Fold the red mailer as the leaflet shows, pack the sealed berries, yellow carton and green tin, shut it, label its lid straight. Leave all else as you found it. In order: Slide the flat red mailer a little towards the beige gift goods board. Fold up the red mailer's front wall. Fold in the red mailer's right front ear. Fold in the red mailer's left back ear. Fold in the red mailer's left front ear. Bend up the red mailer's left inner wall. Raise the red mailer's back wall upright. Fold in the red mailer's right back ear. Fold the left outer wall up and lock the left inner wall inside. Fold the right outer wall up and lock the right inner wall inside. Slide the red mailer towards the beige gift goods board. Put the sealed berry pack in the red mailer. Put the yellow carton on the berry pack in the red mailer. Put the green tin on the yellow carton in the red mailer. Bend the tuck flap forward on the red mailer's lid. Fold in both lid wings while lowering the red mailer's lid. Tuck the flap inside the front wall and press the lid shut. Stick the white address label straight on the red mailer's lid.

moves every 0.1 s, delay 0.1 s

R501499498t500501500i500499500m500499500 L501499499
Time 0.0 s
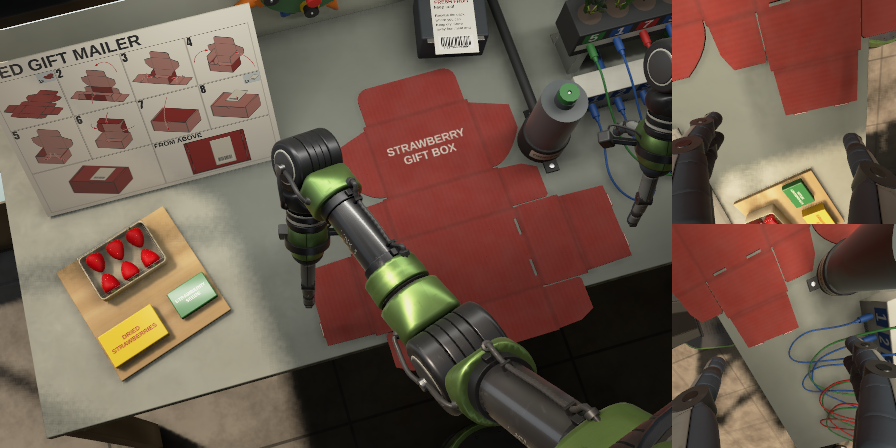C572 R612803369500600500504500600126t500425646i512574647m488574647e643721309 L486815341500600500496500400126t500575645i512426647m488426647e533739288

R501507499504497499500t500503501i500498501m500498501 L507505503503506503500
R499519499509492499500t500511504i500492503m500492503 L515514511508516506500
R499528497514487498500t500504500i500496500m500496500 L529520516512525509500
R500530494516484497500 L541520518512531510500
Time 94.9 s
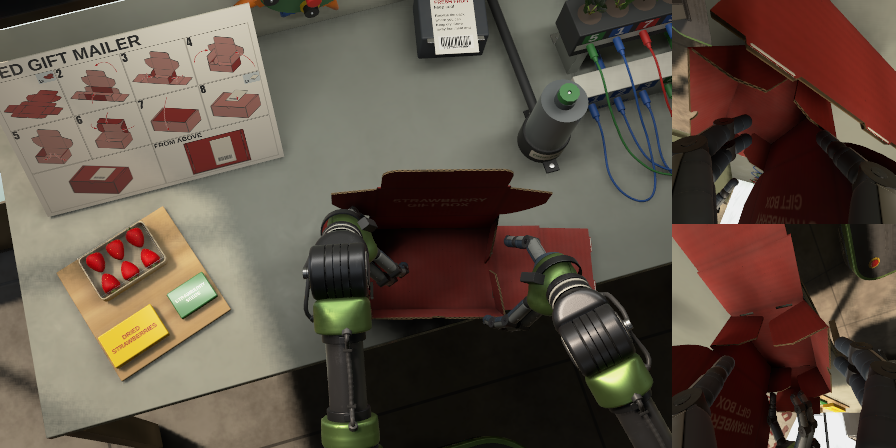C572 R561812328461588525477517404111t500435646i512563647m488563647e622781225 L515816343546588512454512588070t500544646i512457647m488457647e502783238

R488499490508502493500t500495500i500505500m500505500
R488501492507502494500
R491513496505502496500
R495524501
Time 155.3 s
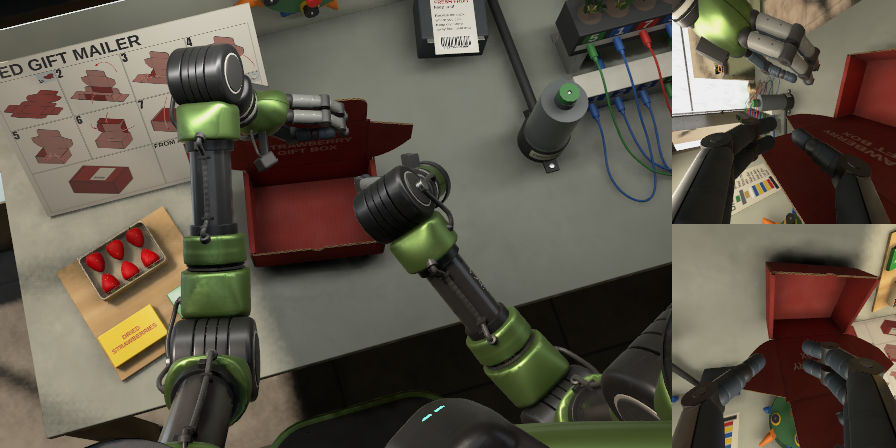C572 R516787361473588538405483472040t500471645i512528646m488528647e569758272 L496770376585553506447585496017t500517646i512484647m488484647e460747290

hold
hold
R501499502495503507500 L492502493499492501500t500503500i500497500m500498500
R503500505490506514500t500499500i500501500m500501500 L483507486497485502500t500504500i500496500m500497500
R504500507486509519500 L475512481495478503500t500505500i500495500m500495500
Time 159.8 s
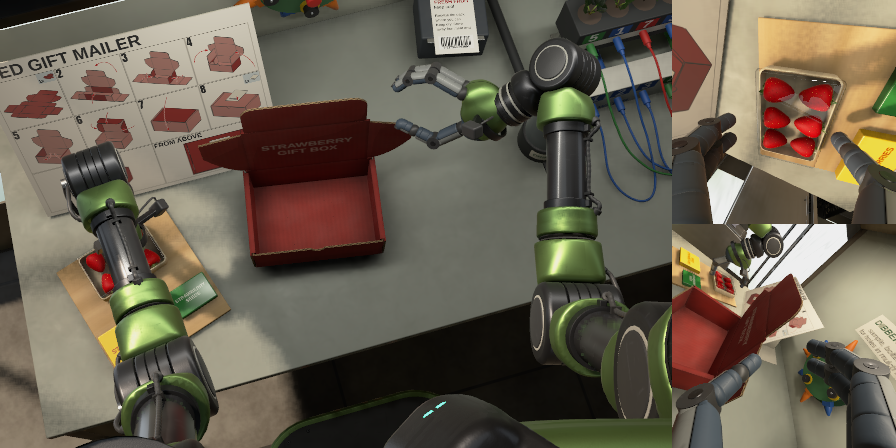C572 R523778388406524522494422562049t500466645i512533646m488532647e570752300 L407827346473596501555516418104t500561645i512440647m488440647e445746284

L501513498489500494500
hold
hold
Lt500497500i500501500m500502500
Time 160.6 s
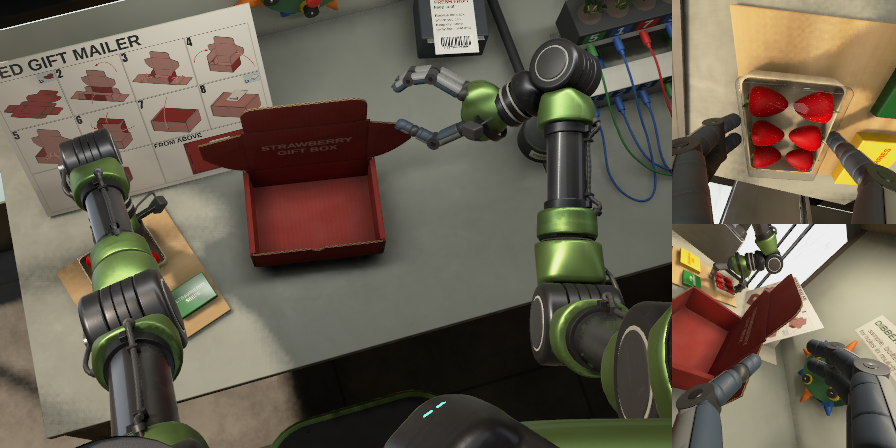C572 R523778387406524522495422562049t500466645i512533646m488532647e570752300 L407832346480597487556500417088t500553645i512447647m488448647e438735299

Lt500498500i500499500m500501500
Lt500493500i500500499m500501500
Lt500487500i500501500m500501500
Lt500490500i500505500m500504500
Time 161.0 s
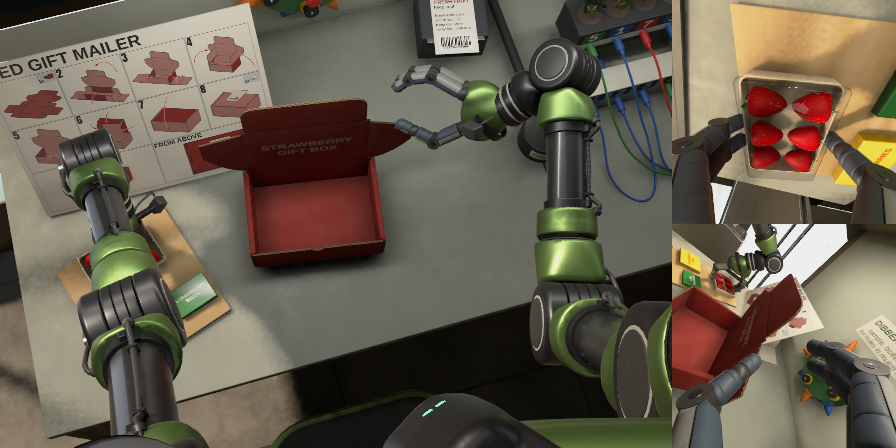C572 R523778388406524522495422562049t500466645i512533646m488532647e570752300 L407833346480597487556500417082t500550645i512451647m488452647e438735299

L501495499501500500500t500490500i500509500m500509500
L501491499502500501500i500510500m500511500
L501487499507500504500i500510500
L501485497513500507500m500509500
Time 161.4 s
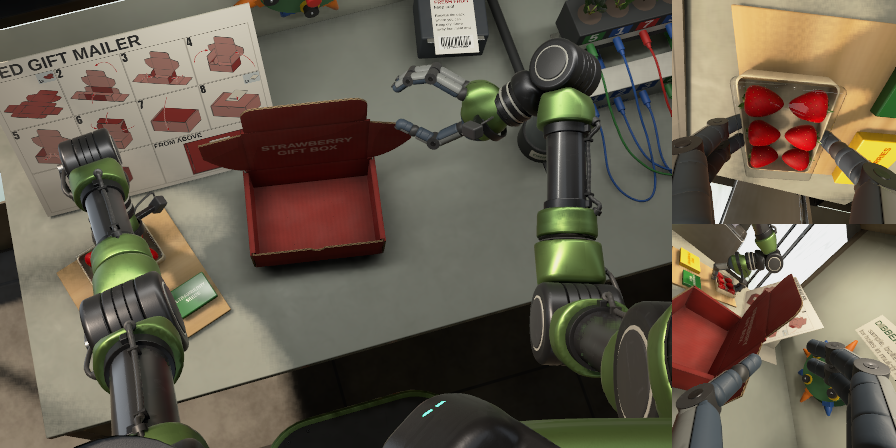C572 R523778388406524522495422562049t500466645i512533646m488532647e570752300 L407832346480597487556501417078t500547645i512452647m488452647e439736298

L501483496518500509500
L502481495520500510500
L502480496521500511500
L502480497521500511500
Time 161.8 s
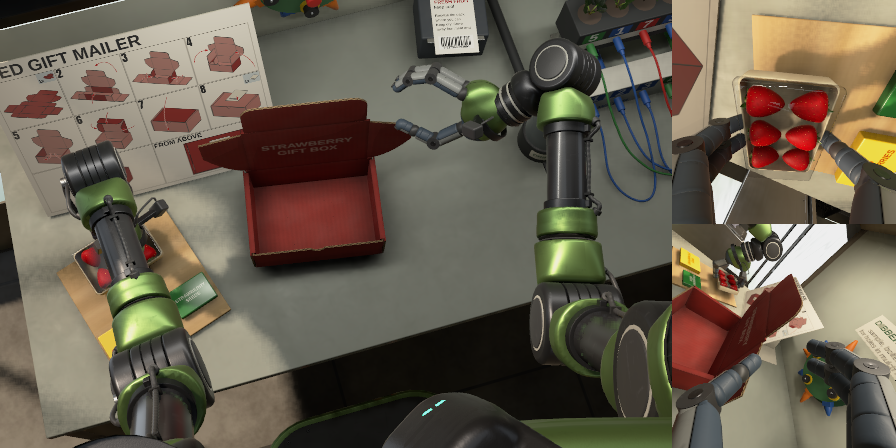C572 R523778388405524522495422562049t500466645i512533646m488532647e570752300 L407827346472596503555519419077t500547645i512453647m488453647e446747281

L501485498516500509500
hold
hold
hold
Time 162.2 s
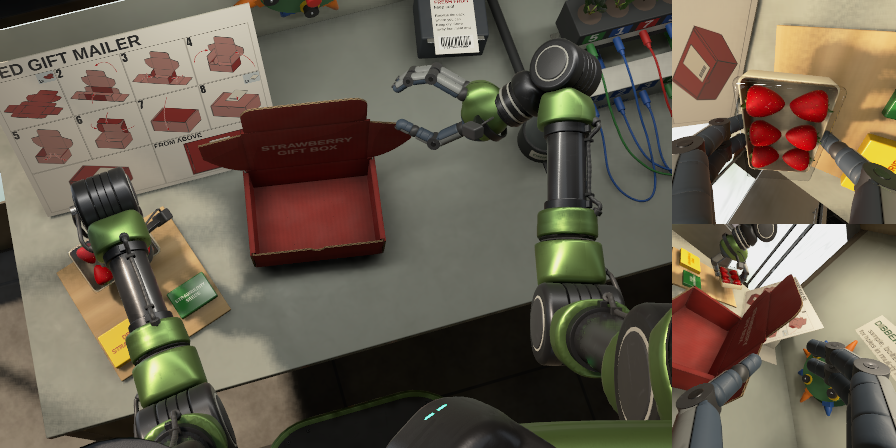C572 R523778387405524522495422562049t500466645i512533646m488532647e570752300 L408821345463590521552540424077t500547645i512453647m488453647e452753268

hold
L500499499
L503496499500503501500
L511489500501510503500
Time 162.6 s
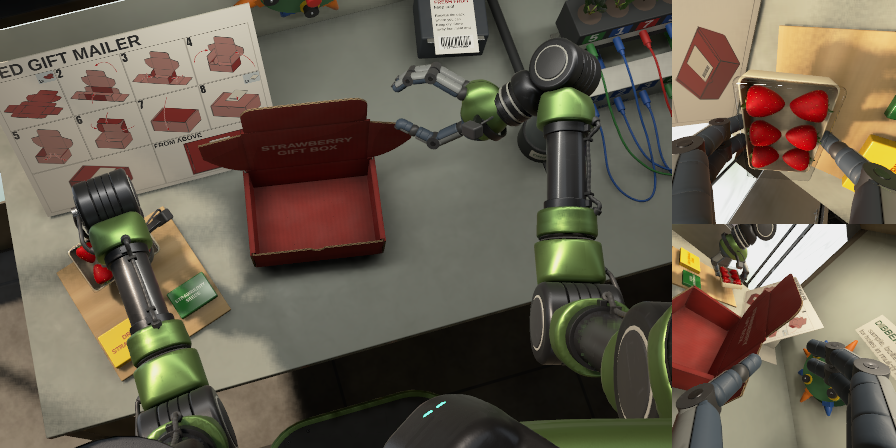C572 R523778388406524522494422562049t500466645i512533646m488532647e570752300 L407821345462590522552540425077t500547645i512453647m488453647e452753267

L519483502501517505500
L525479503501521506500
L527479503500523507500
L527481503500524507500
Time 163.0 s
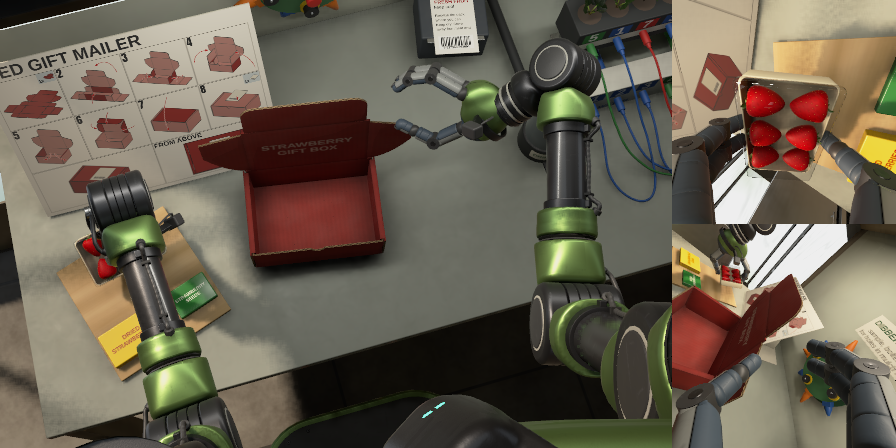C572 R523778388406524522495422562049t500466645i512533646m488532647e570752300 L412817346462588528539543418077t500547645i512453647m488453647e455754264

L528484503500524507500
L528487503500524506500
L530489504499524506500
L531491504497523506500
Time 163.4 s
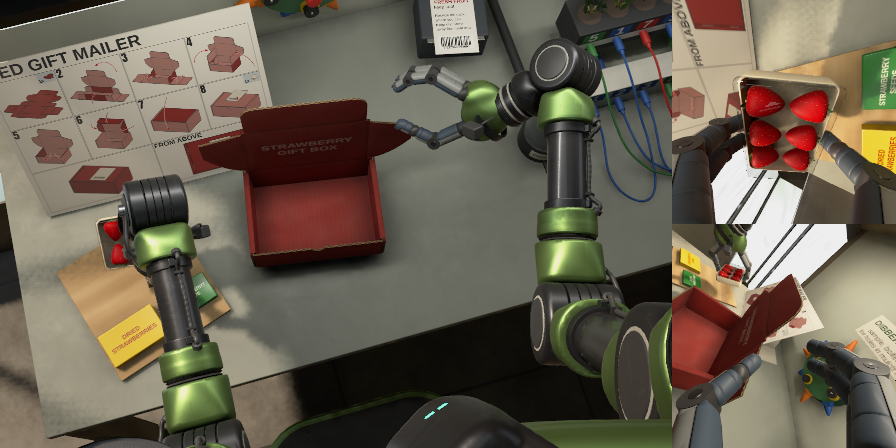C572 R523778388405524522495422562049t500466645i512533646m488532647e570752300 L421812348464585538512545411077t500547645i512453647m488453647e459755258

L532492505496523506500
L533493505495523506500
L534494505495524505500
L535495505495524505500
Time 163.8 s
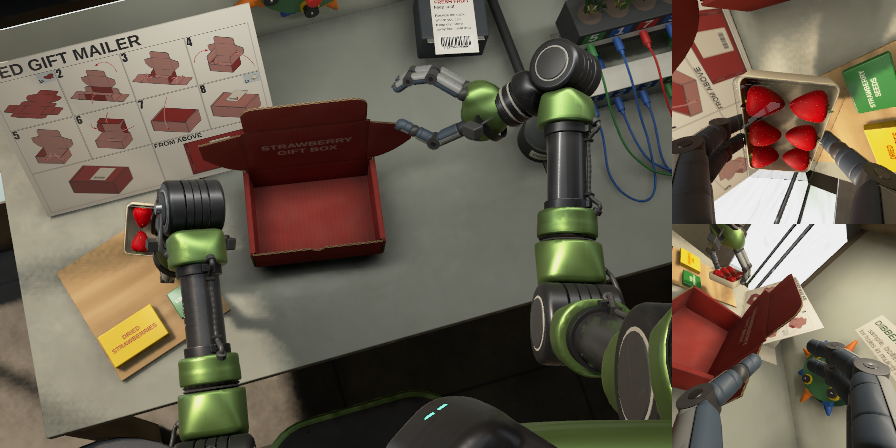C572 R523778388406524522495422562049t500466645i512533646m488532647e570752300 L433809350470585544482540410077t500547645i512453647m488453647e461756255

L535495505494524505500
L534496505494523505500
L534496506494523505500
L533497505495523505500
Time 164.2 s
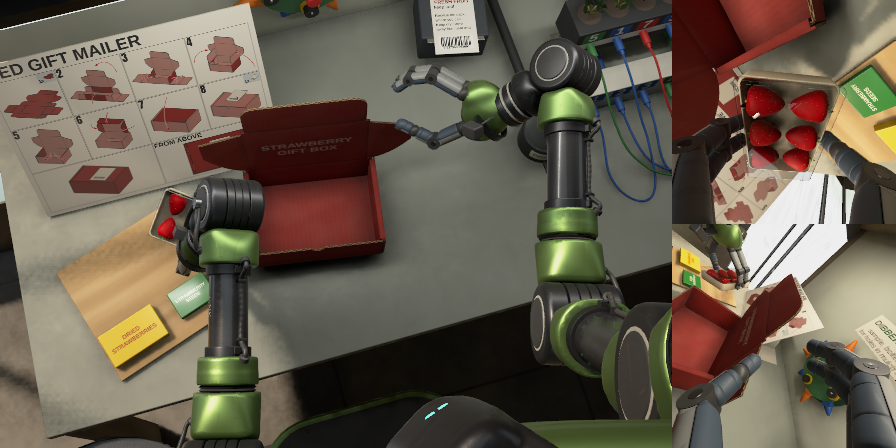C572 R523778388406524522495422562049t500466645i512533646m488532647e570752300 L443808351476586546459534415077t500547645i512453647m488453647e462756255

L533498505494524505500
L532499505493524504500
L531499505492523504500
L530499504492523504500
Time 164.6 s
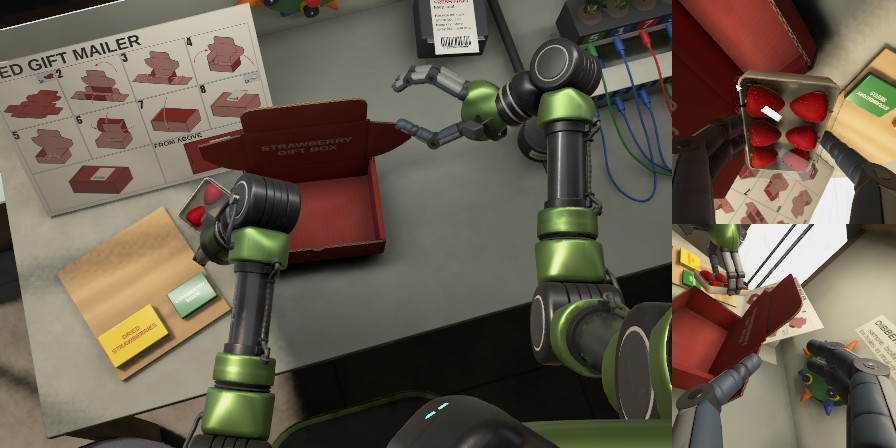C572 R523778388406524522495422562049t500466645i512533646m488532647e570752300 L454807353483588545436525427077t500547645i512453647m488453647e463755255

L530499503492523504500
L529499502492523504500
L529499503491523504500
L529498504491523504500
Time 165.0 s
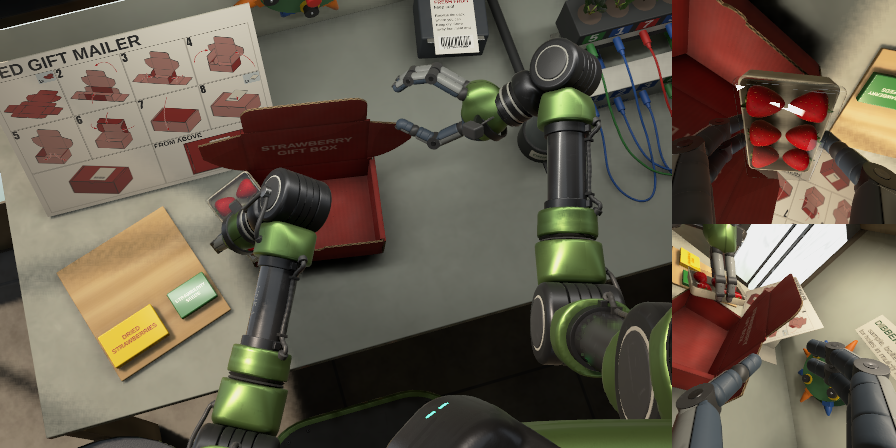C572 R523778388406524522495422562049t500466645i512533646m488532647e570752300 L464807354490591540418516444077t500547645i512453647m488453647e465755258

L529499504491523504500
L529499505492523504500
L528499506492522504500
L528499507492522504500
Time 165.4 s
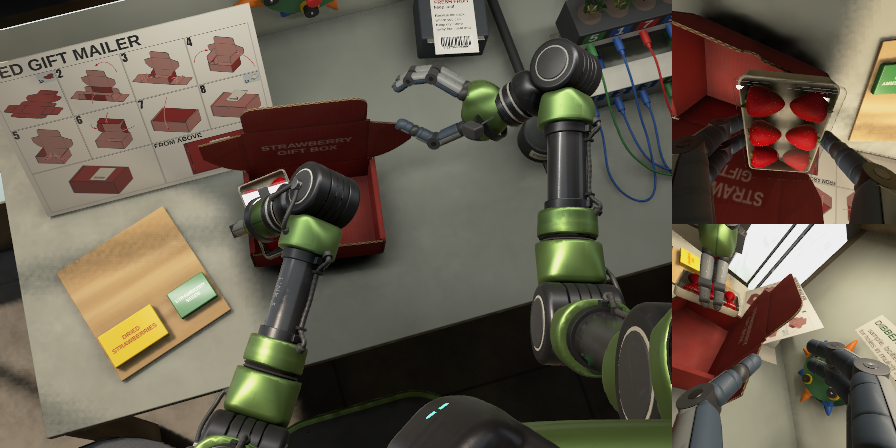C572 R523778388406524522495422562049t500466645i512533646m488532647e570752300 L474807356495594532406506466077t500546645i512453647m488453647e467754261

L528502511492520503500
L527507517495514502500
L523515521
L516523518
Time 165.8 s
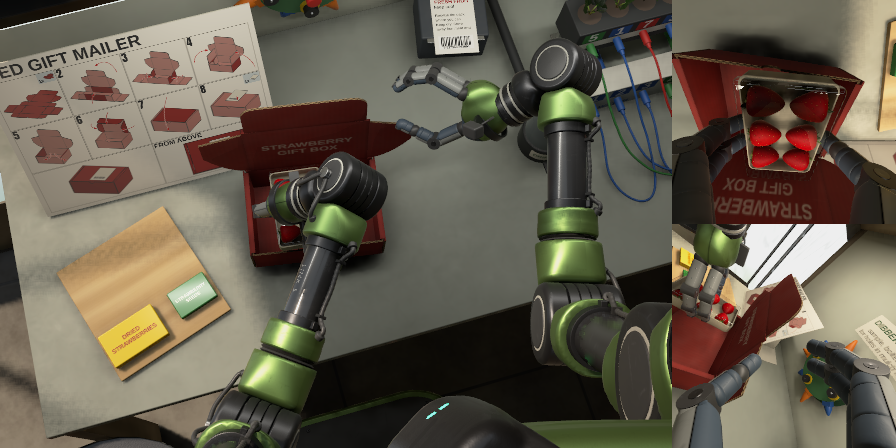C572 R523778388406524522495422562049t500466645i512533646m488532647e570752300 L483808359497597525401500488077t500546645i512453647m488453647e471753267

L508531512
L503536506
L500539503
L499537501
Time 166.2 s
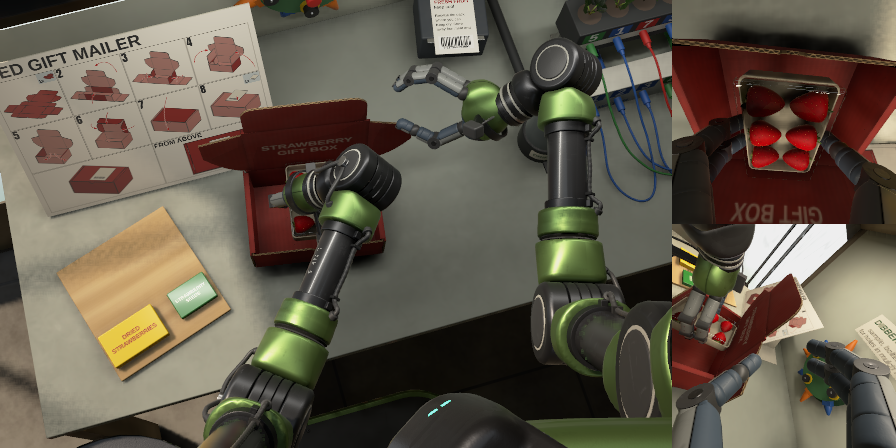C572 R523778388406524522495422562049t500466645i512533646m488532647e570752300 L488817365497597524401500490077t500546645i512453647m488453647e474751274

L499534501
L499528502
L499521503
L499515502
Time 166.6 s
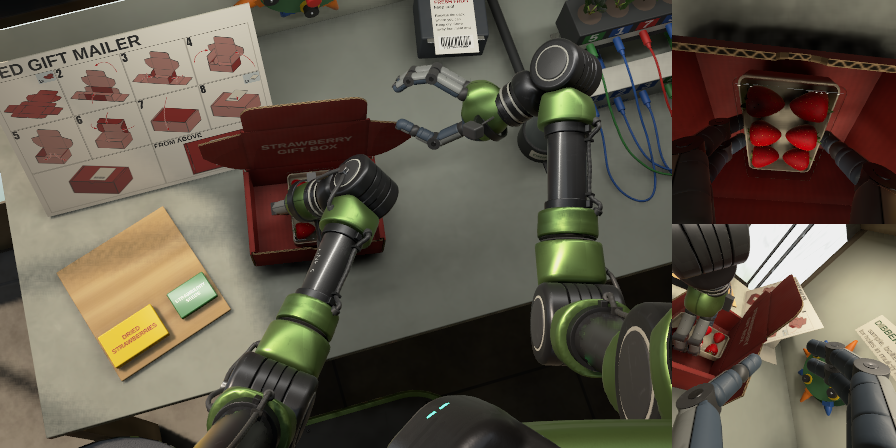C572 R523778388406524522495422562049t500466645i512533646m488532647e570752300 L488829366498597525401500490077t500546645i512453647m488453647e476749277

L499509501t500495500i500504500m500504500
L499505499500500500500t500499500i500501500m500501500
Lt500501500i500499500m500499500
Lt500502500i500497500m500497500
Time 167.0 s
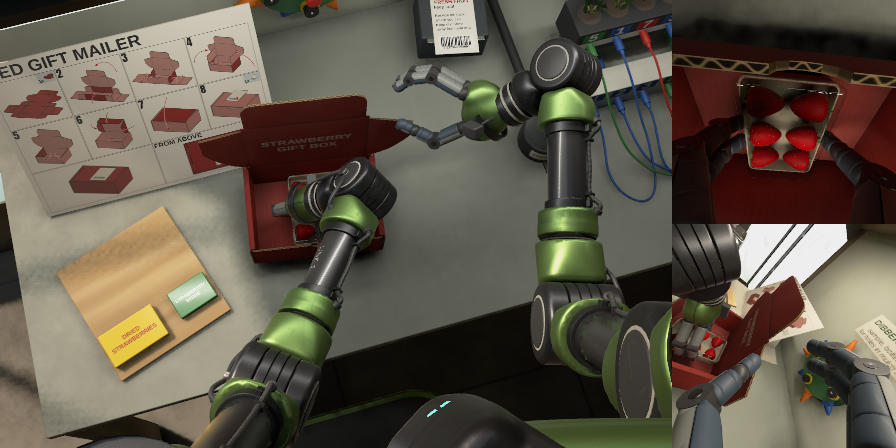C572 R523778388405524522495422562049t500466645i512533646m488532647e570752300 L487834366498597525401500490078t500547645i512453647m488452647e476748280

Lt500503500i500496500m500496500
Lt500507500i500494500m500494500
Lt500507500
Lt500505500i500497500m500497500
hold
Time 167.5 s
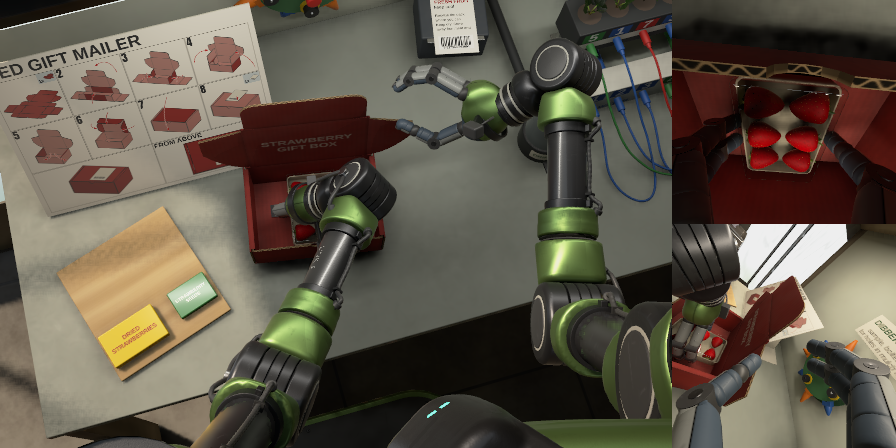C572 R523778388405524522495422562049t500466645i512533646m488532647e570752300 L487834366498597524401500490092t500555645i512446647m488446647e476748280

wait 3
L500484499
L500467499
L499447496
L498438491
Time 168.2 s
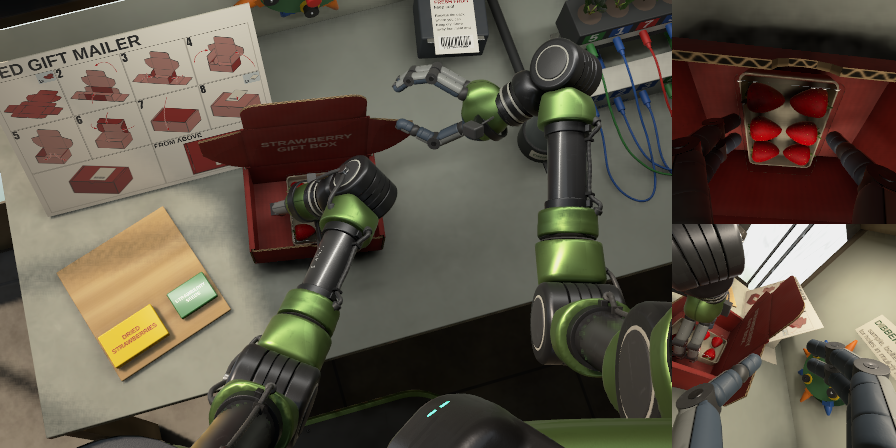C572 R523778388405524522495422562049t500466645i512533646m488532647e570752300 L488830366498597525401500490093t500556645i512446647m488445647e476749278

L495444487500498499500
L491458484501494499500t500499500
L484477483503488498500i500501500m500501500
L478491483504484497500i500500499m500501500
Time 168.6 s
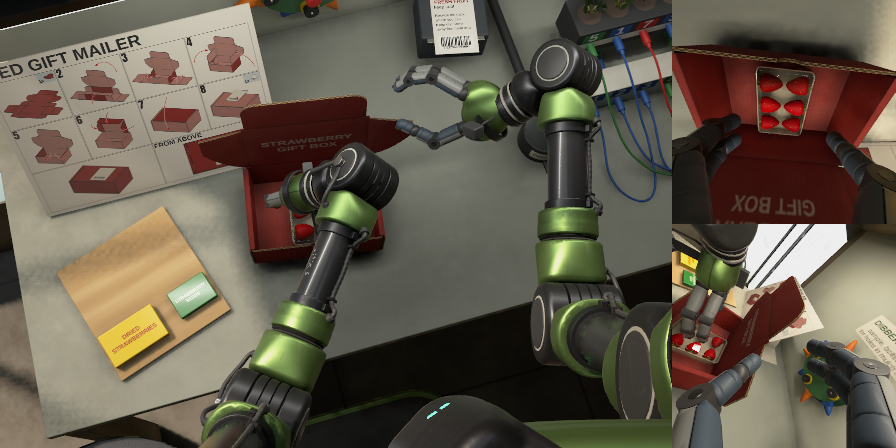C572 R523778387405524522495422562049t500466645i512533646m488532647e570752300 L486812363498597525401501488093t500556645i512446647m488445647e473751272

L474498483506480497500t500495500i500503500m500503500
L472501483506479496500t500499500i500501500m500501500
L472502482506478496500
L472502482505479496500
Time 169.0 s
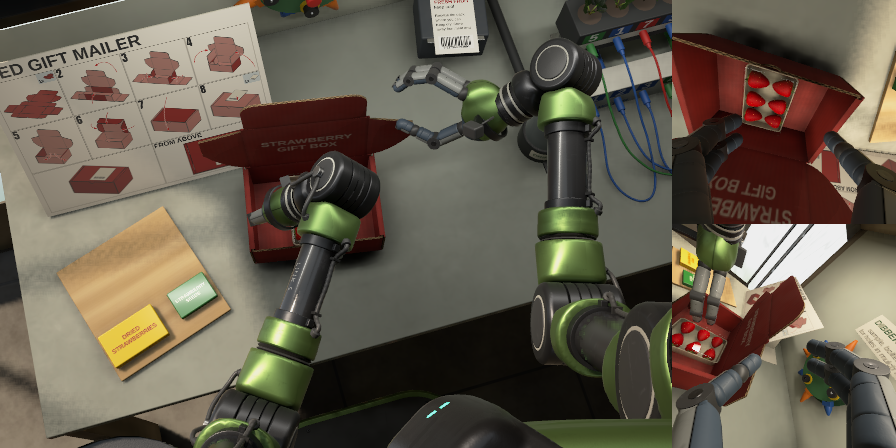C572 R523778388405524522495422562049t500466645i512533646m488532647e570752300 L478810358496595530406506466089t500553645i512447647m488447647e469754264

L473503482505479496500
L473503483506479496500i500501500m500501500
L473504482506478496500
L473504483506479496500t500499500m500501500
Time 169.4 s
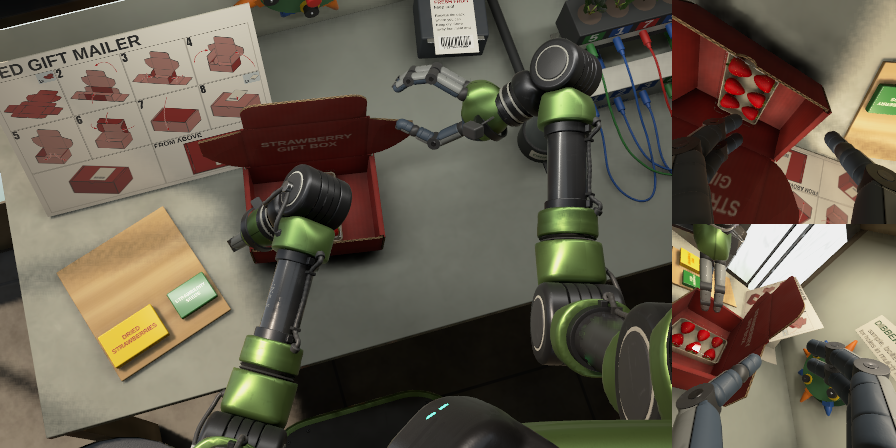C572 R523778388405524522495422562049t500466645i512533646m488532647e570752300 L470811353493594534416513448090t500554645i512447647m488447647e466755260

L473505482505479496500
L473505482505479496500
L473505482505478496500i500501500
L473504482505478496500t500499500
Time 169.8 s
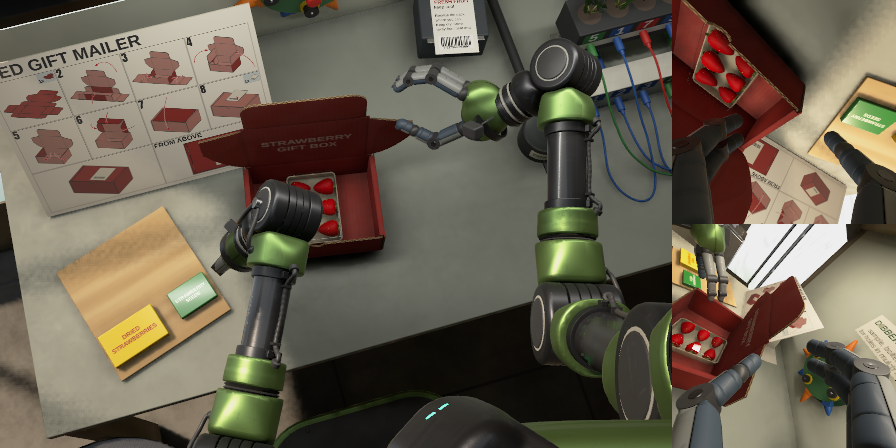C572 R523778388405524522495422562049t500466645i512533646m488532647e570752300 L461813348489592538431520430089t500553645i512448647m488448647e464756254

L473505482505478496500m500501500
L474504482505479496500
L473505481505479496500i500501500
L474505481505479496500t500499500
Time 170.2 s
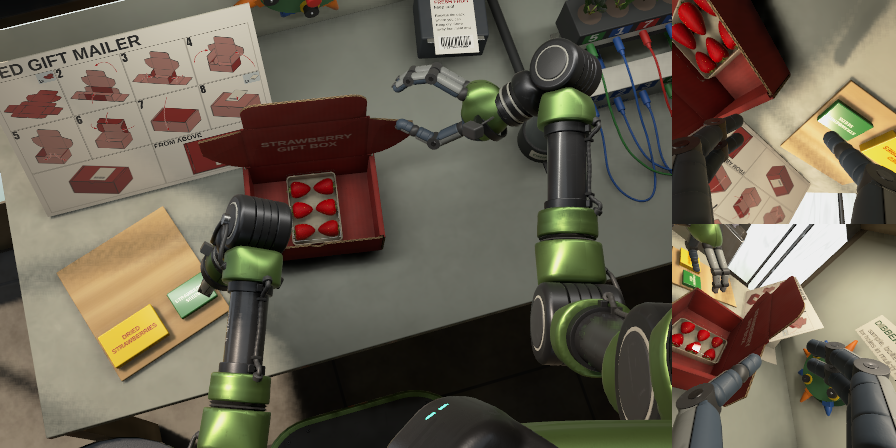C572 R523778388405524522495422562049t500466645i512533646m488532647e570752300 L451814342483590540454528416087t500553645i512448647m488448647e462756248

L474505481504478496500t500495500i500504500m500503500
L474504481504478496500t500499500i500501500m500501500
L474504480503478496500m500501500
L474504480503478495500t500501500i500500501m500501500
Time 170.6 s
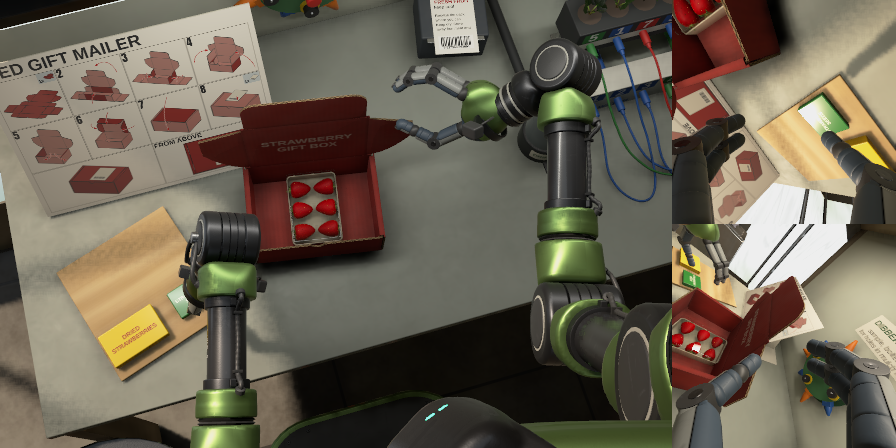C572 R523778388405524522495422562049t500466645i512533646m488532647e570752300 L443816337479589539474534409083t500550645i512450646m488450647e462756245

L474504480503479495500i500501500
L474504480503479496500t500499500i500501500
L475505479503478496500
L475504479503478496500m500501500
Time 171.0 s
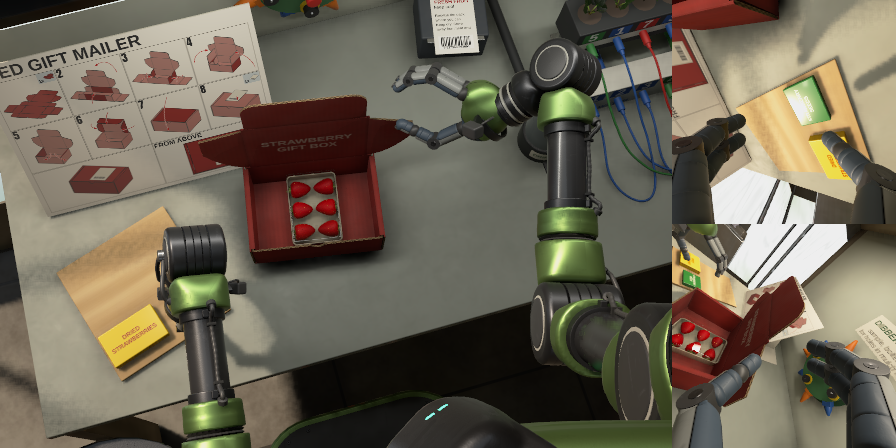C572 R523778388405524522495422562049t500466645i512533646m488532647e570752300 L434817331474589537499538407083t500551645i512451647m488450647e462756241

L476504479503478495500
L475504480503478496500t500499500
L476504479503478496500i500501500m500501500
L476504479503478496500
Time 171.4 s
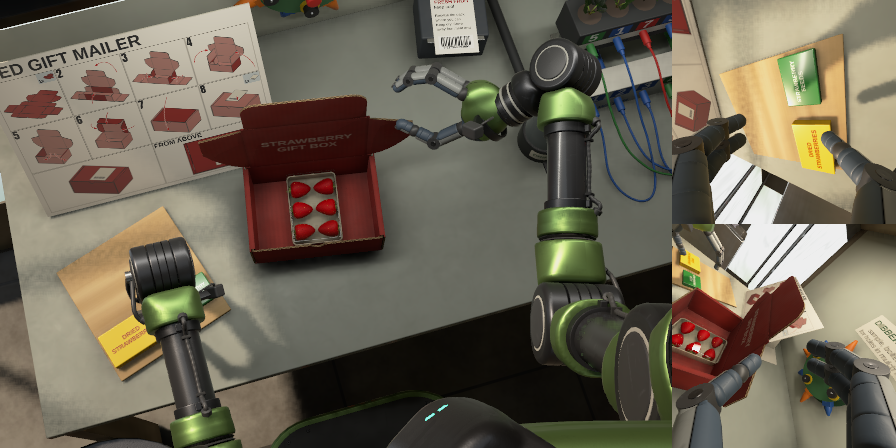C572 R523778388406524522495422562049t500466645i512533646m488532647e570752300 L426819324470590533523540411082t500550645i512451647m488451647e463756239

L477504479503479495500
L478504481502480495500
L484503486502485497500
hold
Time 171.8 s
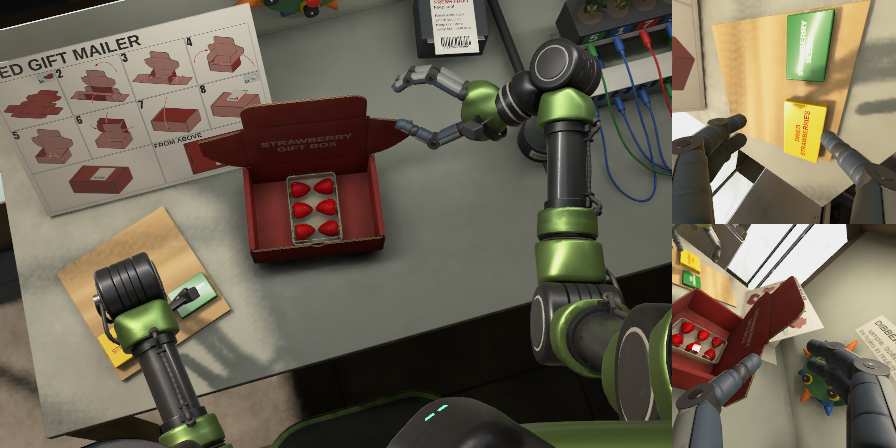C572 R523778388406524522495422562049t500466645i512533646m488532647e570752300 L418820318468590528546541421081t500549645i512452647m488451647e465756238

hold
hold
L500499499500500500500
hold
R500500499 L500500499
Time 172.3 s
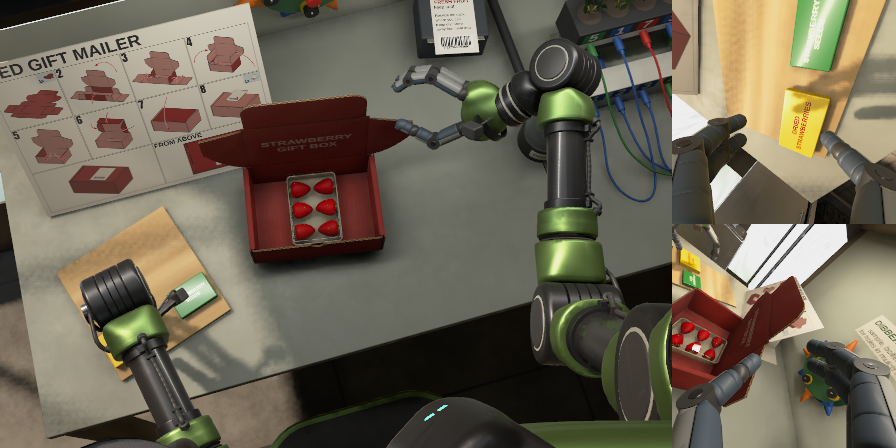C572 R523778388406524522495422562049t500466645i512533646m488532647e570752300 L416821316467591526552541425081t500549645i512452647m488451647e465756238

Re500495501 Le499496502
Re500490501 Le499490502
Re500484501 Le498484503
Re500480501 Le498480503
Re500477502 Le498478504
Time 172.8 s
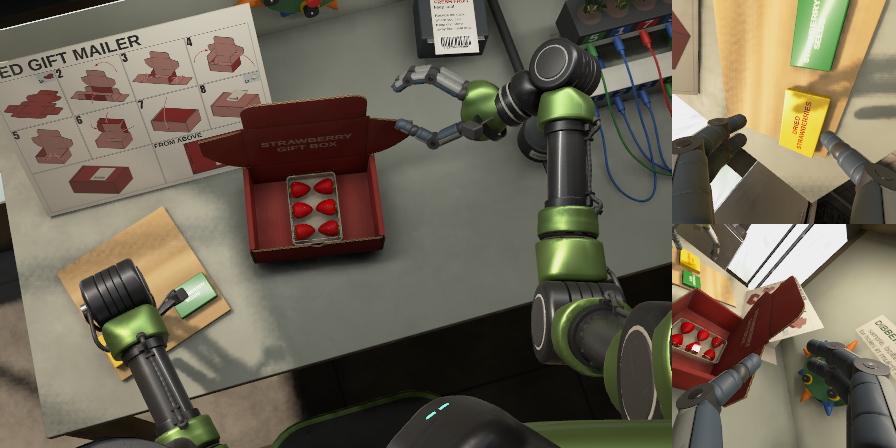C572 R523778388405524522495422562049t500466645i512533646m488532647e570750300 L416821316467591526552541425081t500549645i512452647m488451647e465754238

Re500476502 Le498477504
Re500477502 Le498478505
R500499499e500480502 Le498481504
Re500485502 L500499499
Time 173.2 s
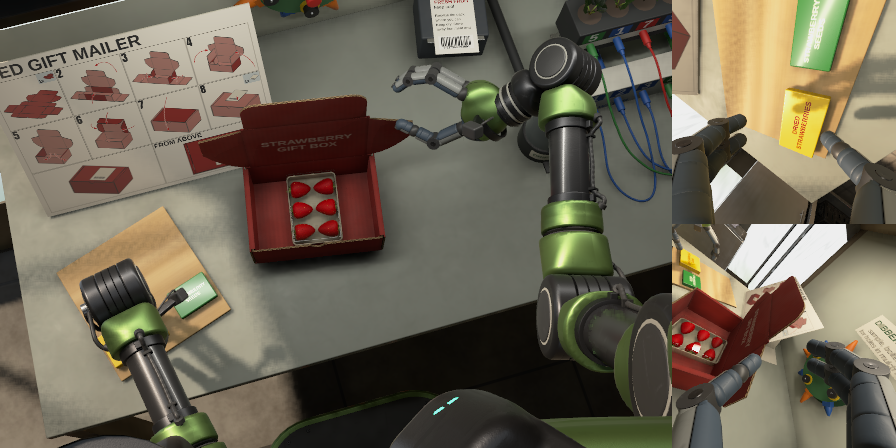C572 R523778388405524522495422562049t500466645i512533646m488532647e570742300 L416821316467591526552541425081t500549645i512452647m488451647e464746239

hold
hold
hold
hold
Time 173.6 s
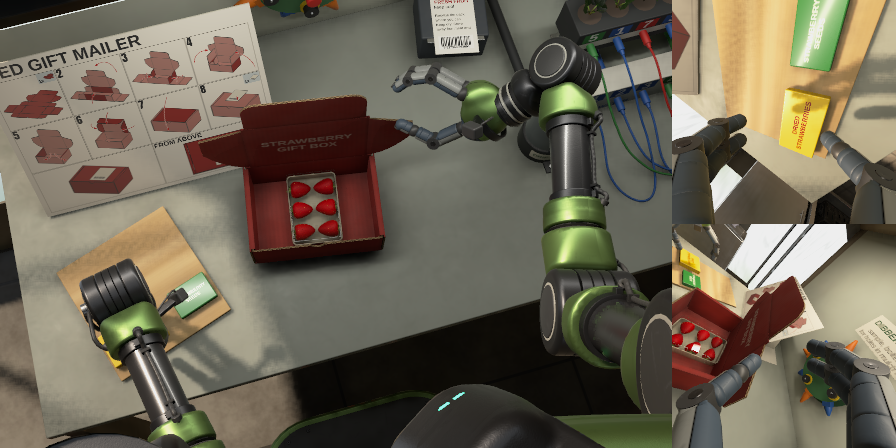C572 R523778388405524522495422562049t500466645i512533646m488532647e570738301 L416821316467591526552541425081t500549645i512452647m488451647e464743240

L498503498494500496500t500498500i500501500m500501500
L496508496488500493500t500494500i500504500m500504500
L493512496484501490500t500499500i500501500m500501500
L493514496482501489500t500495500i500504500m500504500
L494514497482501489500t500499500i500502500m500502500
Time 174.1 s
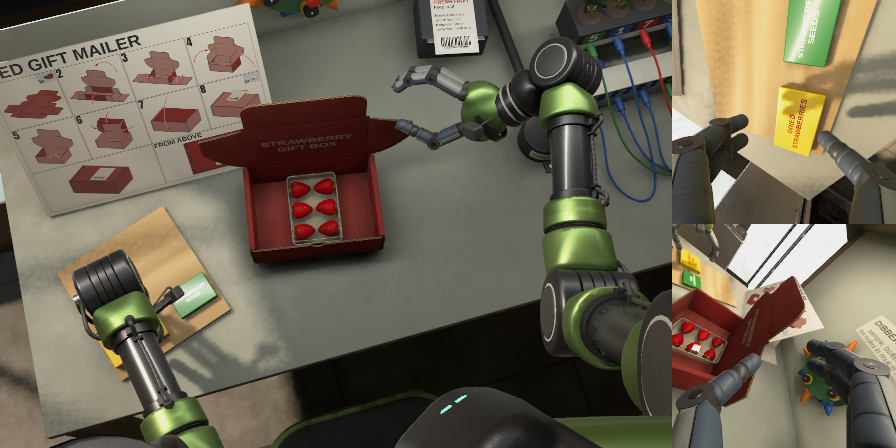C572 R523778387406524522495422562049t500466645i512533646m488532647e570738301 L415823315472594517554530422076t500546645i512454647m488453647e461743246

L495514498482500490500t500496500i500502500m500503500
L497514498485500492500t500501500m500501500
L499514499489500494500
L500515499493500496500
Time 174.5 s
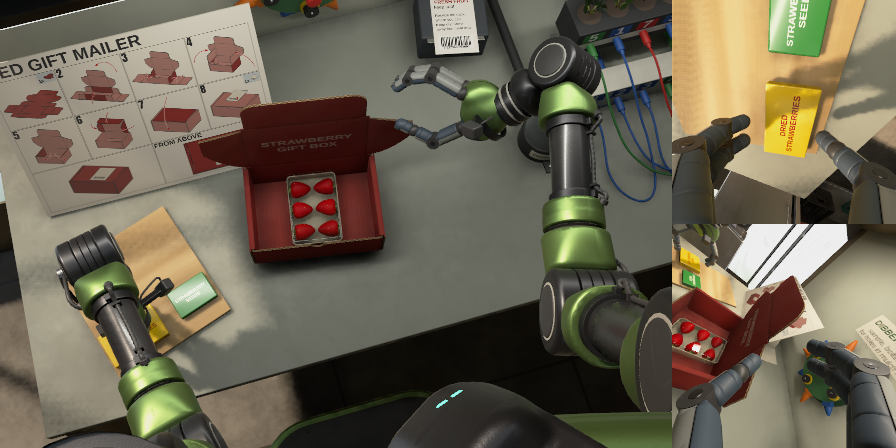C572 R523778388406524522494422562049t500466645i512533646m488532647e570738301 L413829314483599498556508417071t500544645i512455647m488456647e453741260

L500515499496500497500
L500511499
hold
hold
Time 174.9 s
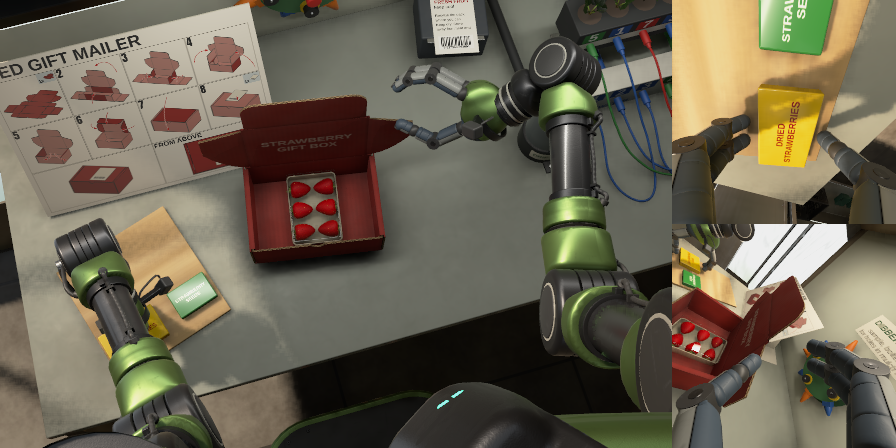C572 R523778388406524522495422562049t500466645i512533646m488532647e570738301 L413834314487599491556500417073t500545645i512455647m488456647e449739266

Lt500496500i500504500m500504500
Lt500488500i500512500m500512500
Lt500499500i500502500m500501500
Lt500496500i500505500m500503500
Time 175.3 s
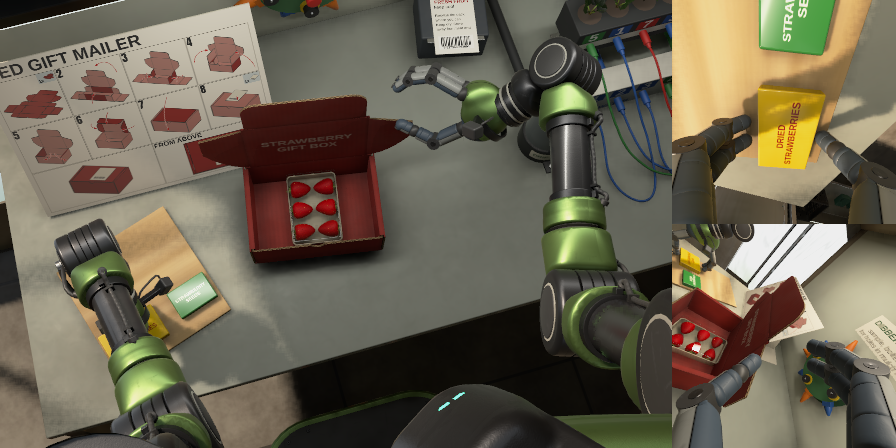C572 R523778388406524522495422562049t500466645i512533646m488532647e570738301 L413834314487599492556500417065t500541645i512458646m488460647e449739267

Lt500492498i500508499m500506499
Lt500489498i500509499m500508499
Lt500491499i500509500m500508499
Lm500508499
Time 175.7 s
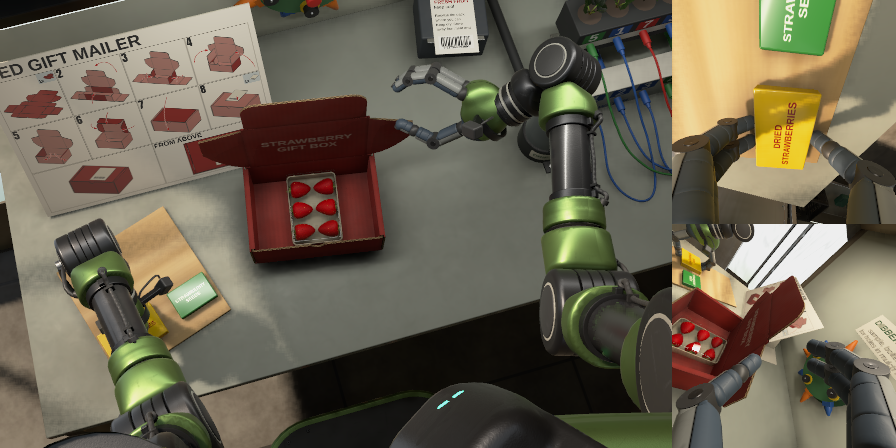C572 R523778388406524522495422562049t500466645i512533646m488532647e570738301 L413834314487599492556500417056t500535645i512463646m488463646e449739267

L501499499i500509499m500509499
L501496498i500509499
L501491498502500502500t500492499i500508499m500508499
L500485499507500505500
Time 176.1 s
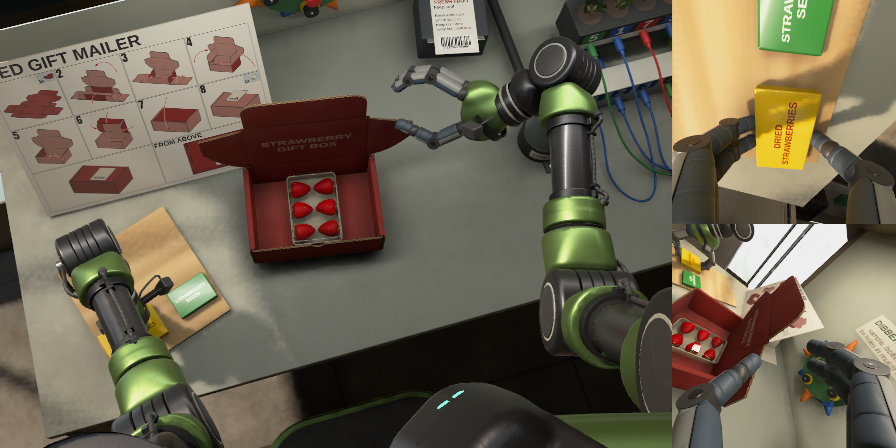C572 R523778388406524522495422562049t500466645i512533646m488532647e570738301 L413833314487599492556500417055t500536645i512464646m488464646e449739266

L501480498513500509500
L502475497517500511500
R501499498 L502473496518500511500
L501478498514500508500
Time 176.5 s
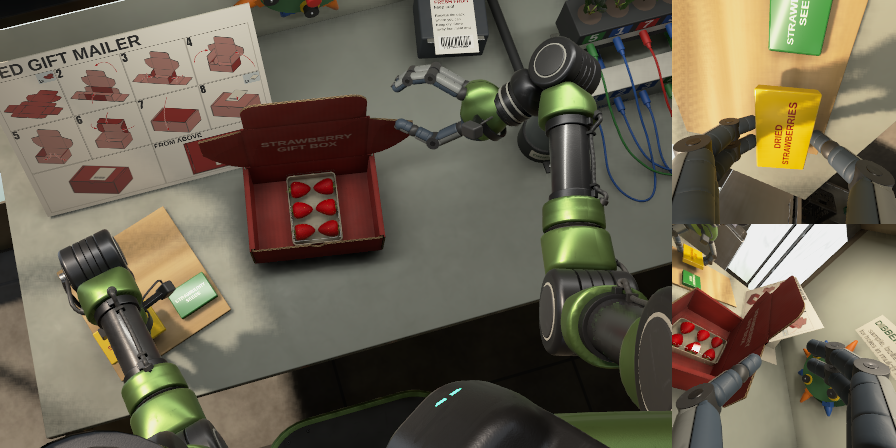C572 R523778388405524522495422562049t500466645i512533646m488532647e570739301 L413826314477597508555520419055t500536645i512464646m488464646e457742252

hold
L500495500503500502500
hold
L500500499
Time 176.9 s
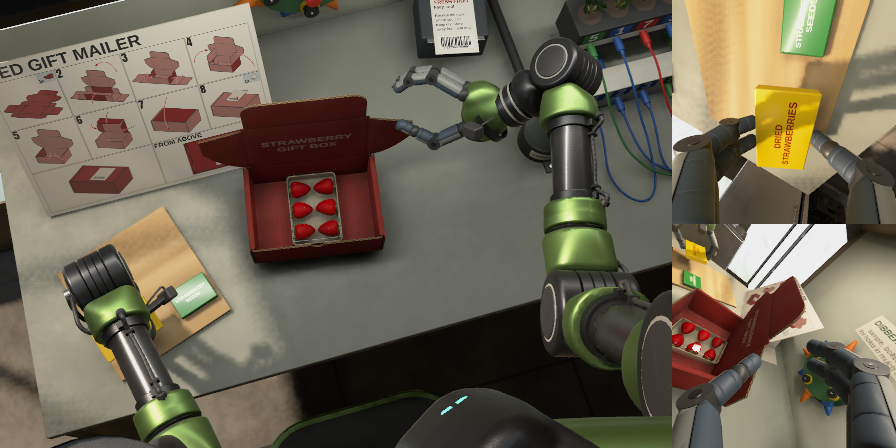C572 R523778387405524522495422562049t500466645i512533646m488532647e570738301 L413823314473595515554527420055t500536645i512464646m488464646e460743247

hold
L504496501500504501500
L511488505500511502500
L518482510501518504500
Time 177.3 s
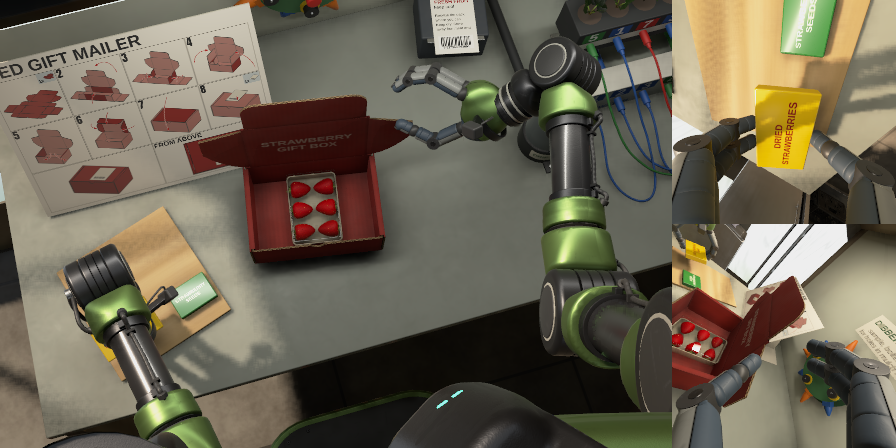C572 R523778387406524522494422562049t500466645i512533646m488532647e570738301 L414822314473595515552528419055t500536645i512464646m488464646e460743247

L523479513501522504500
L524479514501524505500
L525481515500524505500
L525484515500524505500
